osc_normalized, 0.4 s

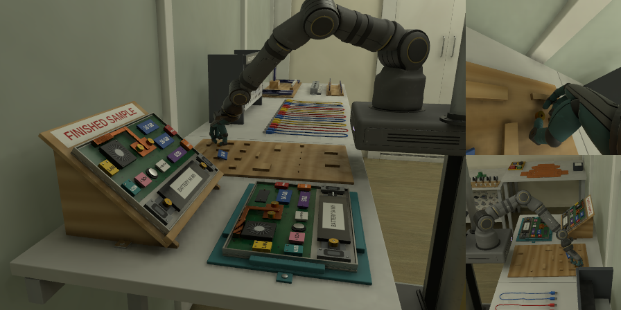R 591 -32 771, 0 0 -100, 74 -68 0, 12, tips 14 22 90, 14 57 91, 5 37 62. Base. Camera 254 1166 1124, 22 -93 -30, -97 -23 -1

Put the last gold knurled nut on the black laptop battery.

[-0.004, 0.000, -0.003, 0.000, 0.000, 0.000, 0.77, 0.000, 0.015, -0.001, 0.000, -0.016, 0.000, 0.000, 0.000, 0.000, 0.000, 0.000, 0.000]
